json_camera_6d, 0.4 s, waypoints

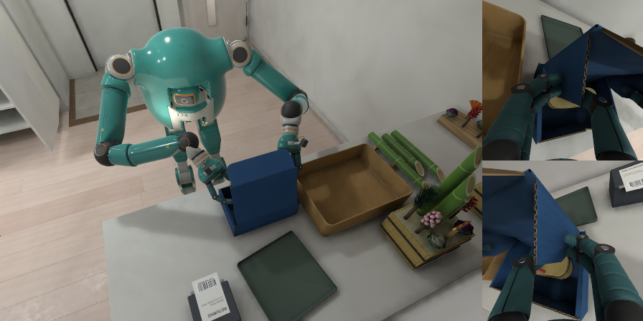R -30 124 890, 62 79 -2, -78 62 -8, 1, tips 0 -9 146, 12 9 146, -12 9 146. L 159 58 937, -8 100 -5, -88 -9 -47, 0, tips 0 9 146, 12 -9 146, -12 -8 146. Base. Camera 897, 1 -65 -76
{"right": {"position": [-0.030, 0.124, 0.890], "rotation": [0.054, -0.068, -0.996, -0.784, 0.616, -0.084], "gripper": 0.001, "thumb": [0.000, -0.009, 0.146], "index": [0.012, 0.009, 0.146], "middle": [-0.012, 0.009, 0.146]}, "left": {"position": [0.159, 0.058, 0.937], "rotation": [0.477, -0.010, -0.879, -0.875, -0.093, -0.474], "gripper": 0.000, "thumb": [0.000, 0.009, 0.146], "index": [0.012, -0.009, 0.146], "middle": [-0.012, -0.008, 0.146]}, "base": [0.000, 0.000, 0.000]}

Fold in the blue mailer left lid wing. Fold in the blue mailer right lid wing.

{"right": {"position": [-0.036, 0.128, 0.912], "rotation": [0.088, -0.303, -0.949, -0.682, 0.677, -0.279], "gripper": 0.000, "thumb": [0.000, 0.006, 0.138], "index": [0.012, -0.001, 0.142], "middle": [-0.012, -0.003, 0.141]}, "left": {"position": [0.155, 0.062, 0.962], "rotation": [0.299, -0.188, -0.936, -0.947, -0.180, -0.266], "gripper": 0.000, "thumb": [0.000, -0.007, 0.138], "index": [0.012, 0.003, 0.142], "middle": [-0.012, 0.003, 0.141]}, "base": [0.000, 0.000, 0.000]}
